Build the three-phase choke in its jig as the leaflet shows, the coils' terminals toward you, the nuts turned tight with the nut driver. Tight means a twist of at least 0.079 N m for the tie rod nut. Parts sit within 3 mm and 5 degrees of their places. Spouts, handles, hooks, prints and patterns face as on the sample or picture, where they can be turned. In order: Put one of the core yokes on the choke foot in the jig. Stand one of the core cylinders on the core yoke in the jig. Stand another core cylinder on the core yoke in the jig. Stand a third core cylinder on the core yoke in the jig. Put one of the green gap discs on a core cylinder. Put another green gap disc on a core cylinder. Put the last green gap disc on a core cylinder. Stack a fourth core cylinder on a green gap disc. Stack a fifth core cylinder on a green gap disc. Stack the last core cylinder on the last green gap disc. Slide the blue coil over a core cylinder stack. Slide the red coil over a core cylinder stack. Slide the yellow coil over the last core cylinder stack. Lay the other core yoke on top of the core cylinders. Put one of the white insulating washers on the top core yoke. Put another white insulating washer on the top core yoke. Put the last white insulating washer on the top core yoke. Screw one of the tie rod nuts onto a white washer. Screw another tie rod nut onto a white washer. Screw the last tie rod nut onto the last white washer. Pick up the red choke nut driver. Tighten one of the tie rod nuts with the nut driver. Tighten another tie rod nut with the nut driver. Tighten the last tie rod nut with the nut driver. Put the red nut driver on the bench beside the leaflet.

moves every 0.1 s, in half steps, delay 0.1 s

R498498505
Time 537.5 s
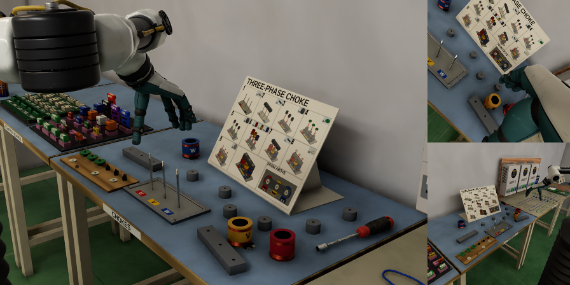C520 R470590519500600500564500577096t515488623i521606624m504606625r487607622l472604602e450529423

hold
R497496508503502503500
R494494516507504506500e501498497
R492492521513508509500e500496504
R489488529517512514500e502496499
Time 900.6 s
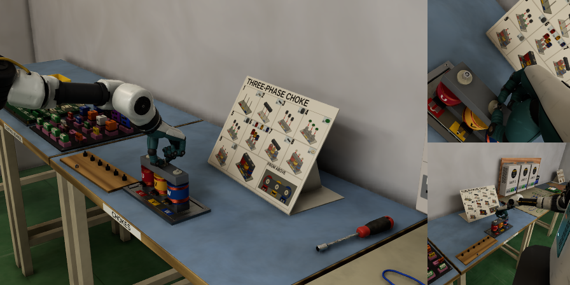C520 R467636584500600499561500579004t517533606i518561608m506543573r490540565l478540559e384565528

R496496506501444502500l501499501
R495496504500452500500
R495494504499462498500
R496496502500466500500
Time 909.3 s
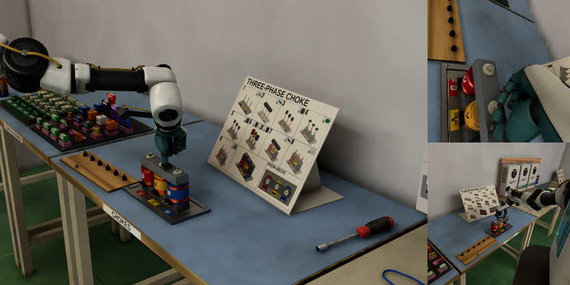C520 R467636585500600500497500600001t517535607i518557608m507544574r490541566l479539559e395564558

Rt501505497i501496497m500500497r500500497l500500497
R493494499500502500500t500503499i500498499l501500497
R493494499499514498500t500503499i500497499m500500497r500500497
R493494499499528498500i500498500m500500497r500500497l501501498
R490494498500534500500m500500497l500500498
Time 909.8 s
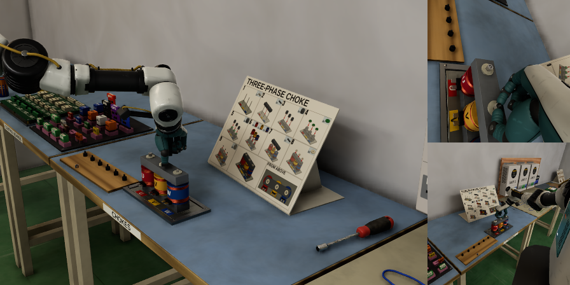C520 R467636585500600500501500600000t518535606i519556607m507544571r490541563l479539556e394565554

R493494499502536499500t501503499i500497499m500500497r500500497l500500498
R494496501502536499500t502504498i501496498m500500497l500500498
R496496500500538500500t502505498i501495497m500500497r500501497l500501498
R496496500500544500500i501495497m500500497l500501498
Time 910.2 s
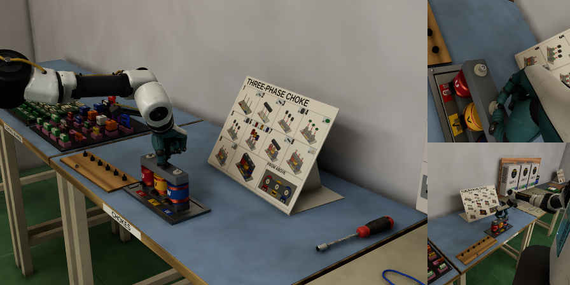C520 R467636585500600500529500596000t517535606i519556608m507544567r491541559l479540554e388566537

R497496499499552498500t502506497i501495497m500500497r499501498
R496496500499556498500m500501498r499501498l500501499
R496494500502558499500i501494497l500501499
R496494500502560499500m500501499r500501499
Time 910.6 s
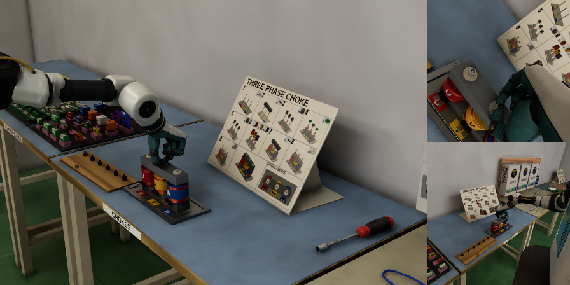C520 R466636584500600499561501579000t517536606i519556607m507545563r490542557l478541552e384564528

R498494501501558497500
R496494502499558498500
R496494502499566498500
R498496501499578498500
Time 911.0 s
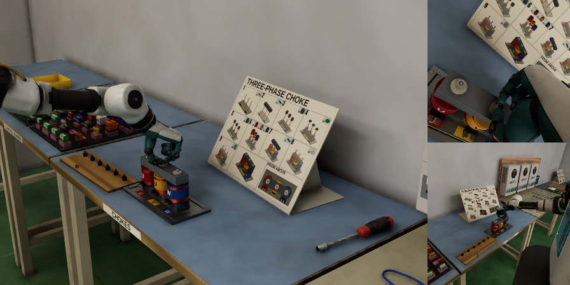C520 R466636584499600500585500552000t517536606i519556608m507545563r490542556l478542551e381567526

R498496501499590498500
R498494501499598498500
R498494501499604498500
R496496502497608499500
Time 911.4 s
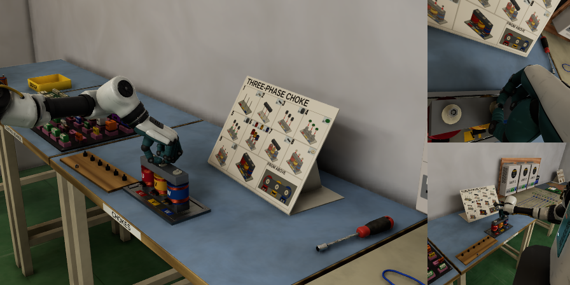C520 R466636584500600501600500494000t518536606i519556608m507545563r490542556l478542551e377580535

R496494502497608499500
R497494503498608501500
R497494503498600501500
R497494503498586501500
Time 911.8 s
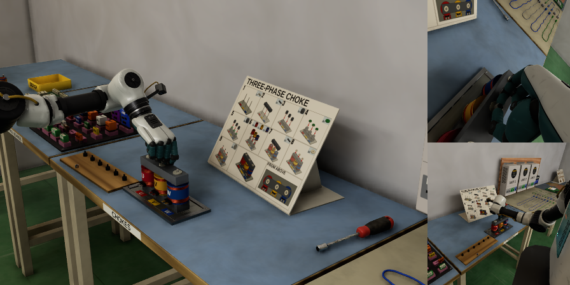C520 R466637584500600501568501427000t518535606i519555607m507545563r490542556l478542551e377588561

R497494503497570499500
R498494501498562501500
R498494501498544501500
hold
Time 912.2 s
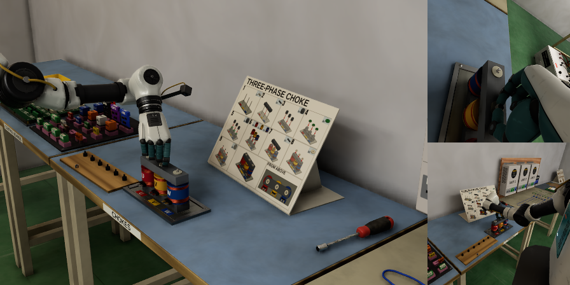C520 R466637584500600501521500402000t517535606i519555607m507545563r490542556l478542551e384579581

hold
R498492501500500500500t502506498
Rt501503499i501498499
Rt500499500i500501500
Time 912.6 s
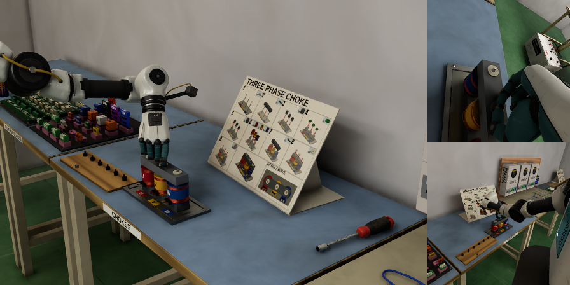C520 R466637584501600500512500401000t517535606i519555607m507545563r490542556l478542551e385576585

Rt500497500i500502500
R496494500i499502500
R496494500
Rt500501500
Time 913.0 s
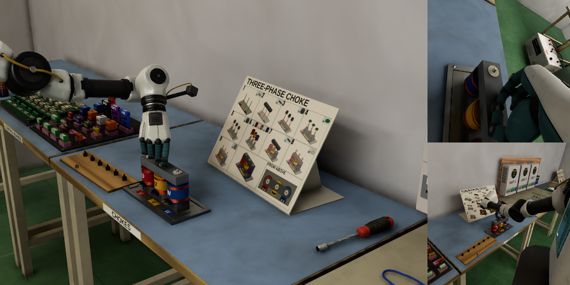C520 R466636584501600500512500401004t517532606i518558608m507545563r490542556l478542551e385576585

R496494500500486500500i500502500m500499503r500499502l500499501
R495496498500464500500m500499506r500499504l500500503
R496496495500448500500i500502500l500500503
R497496497500438500500m500500506l500499503
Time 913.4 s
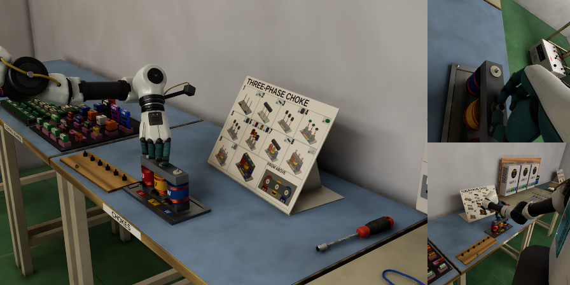C520 R466636584500600500523500403003t517534606i518559608m507544566r490541558l478541552e383580581

R499496498500422500500m500499505r500500502
R499496498500406500500l500500502
R499496498500396500500r500500502l500500502
R499496498500394500500r500500502
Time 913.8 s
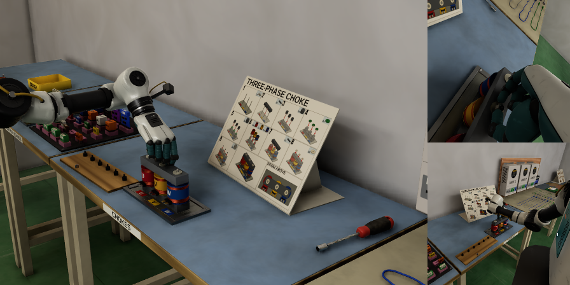C520 R466636584500600500571500429003t517533606i518560608m507543572r490541561l478541556e377588561

R500496500500394500500t501500501r500500502
R501496502503394501500l501499501
R500496504503400501500r500499501
R499494503503410501500m499500501r500499501
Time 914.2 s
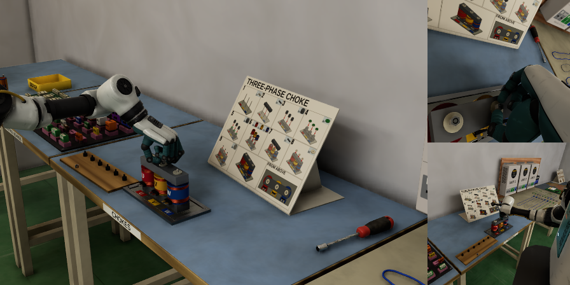C520 R466636584500600499600500498003t518533607i518560608m507543573r490541563l478540557e377580535

R501494502502420499500t500500499r500499501l500500501
R503496501502434499500r500500501
R503496501500440500500r500500501
R500494500500442500500r500500501l501500501
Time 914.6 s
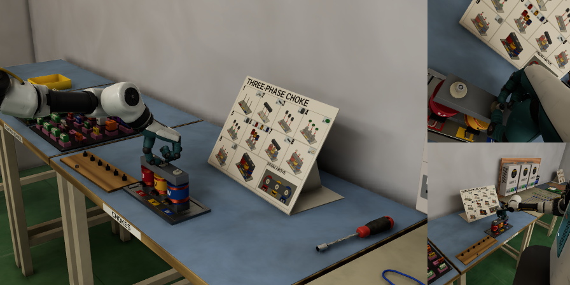C520 R466636584500600500584500554003t518533606i518560608m506543573r490540565l478540558e381568526

R498496501500444500500
R498496501500444500500
R497496503500442500500m500501501
R497496503500444500500
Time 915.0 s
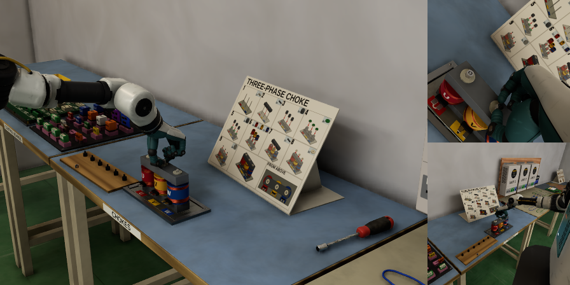C520 R467636584500600499556500583003t518533606i518560608m506543573r490540566l479540559e385565529

R495496504500452500500m500500501l500499500
R495494502500458500500
R496496502500462500500
R496496502500462500500t500500501
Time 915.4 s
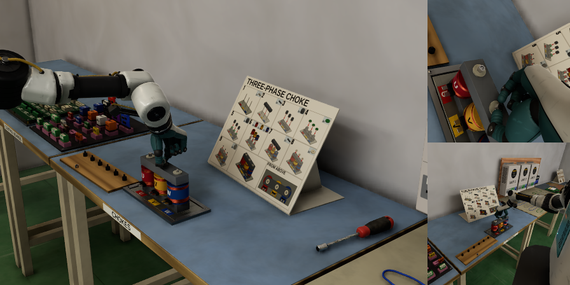C520 R467636585501600500524500597004t518533606i518561608m506543574r490540566l479539559e389567539

R496496500498464501500
R492494501498470501500
hold
hold
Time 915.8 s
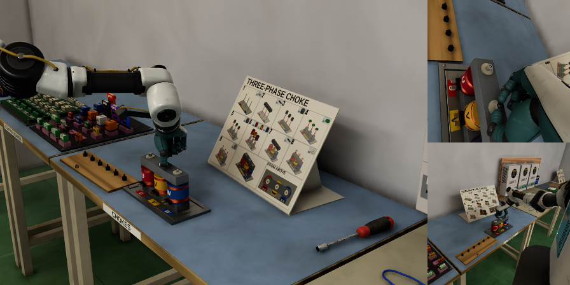C520 R467636585500600500499500600004t518533607i518561608m506543574r490540566l479539559e394565555

hold
hold
Rt499505499i500495500
hold
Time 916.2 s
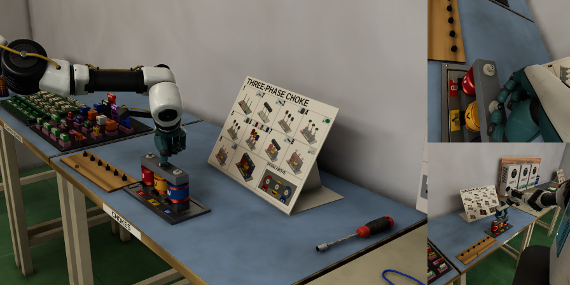C520 R467636585500600500497500600004t518533607i518561608m506543574r490540566l479539559e394564556

Rt500502500i501495500
Rt500499499i500499499
Rt501501498i501498498m500500499r500500499
Rt501505497i501496497m500500497r500500497l500500498
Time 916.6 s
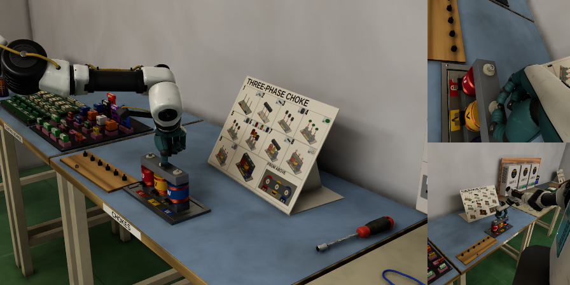C520 R467636585500600500497500600001t517534607i519557608m506543574r490540566l479539559e394564556

R494496501500502500500t501506497i501495497l501500497
R496494500499514498500m500500497r500500497
R495494498499528498500i500495498m500500497r500500497l501501497
R493494499502536499500t500506498m500500497r500500497
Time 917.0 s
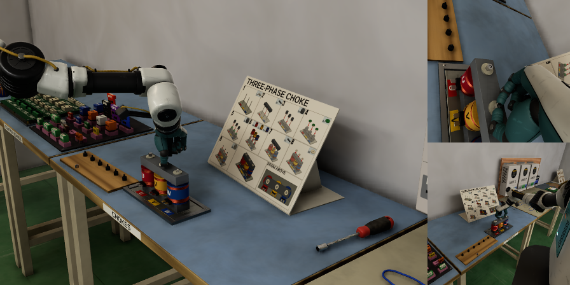C520 R467637585500600499507501600000t518536606i519556607m506543570r490540562l479539556e392567549

R493494499502538499500m500500497r500500497l500500498
R496494500500536500500i501495498m500500497r500500497l500500498
R496494500500538500500
R496496500500546500500i501494497m500500497r500501498l500501498
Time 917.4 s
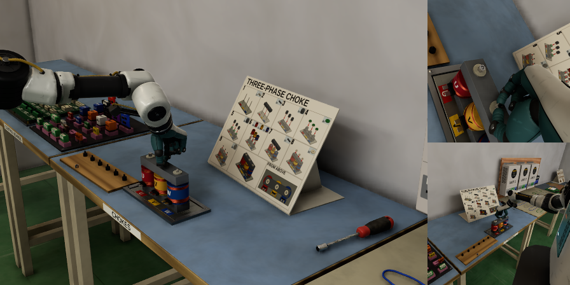C520 R467636585500600500534500594000t517536606i519556608m506543566r490540558l479540553e388566536

R496496500500554500500
R497496499500556500500
R497496499499558498500t502506497m500501498r499501499l500501499
R496496500499558498500
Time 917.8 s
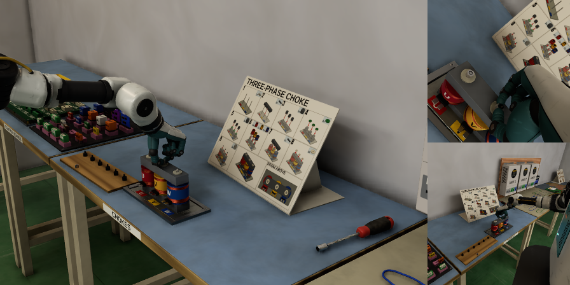C520 R467636584500600499567501574000t517536606i519556608m506544564r490541557l479541552e384565528

R496496502501558497500
R496496502502560499500m500501500r500502499l500501499
R497496499500568500500
R498496501500580500500
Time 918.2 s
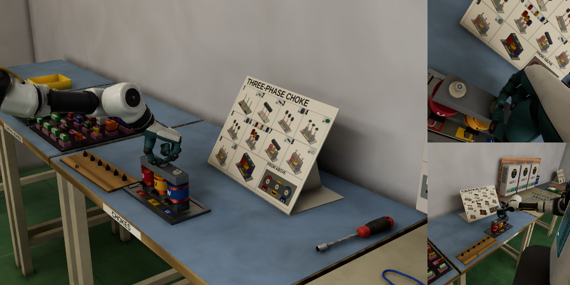C520 R466636584500600501592500539000t517536606i519556608m506545563r490543556l478542551e380570527

R498496501499592498500
R498496501497600499500
R497496499497606499500
R496496502498608501500
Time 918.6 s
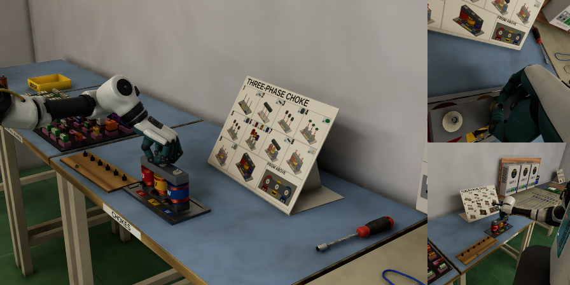C520 R466636584500600501598500481000t518536606i519556608m506545563r490543556l478542550e376581536

R496496502498608501500
R496496502498608501500
R496494502498600501500
R497494503498582501500
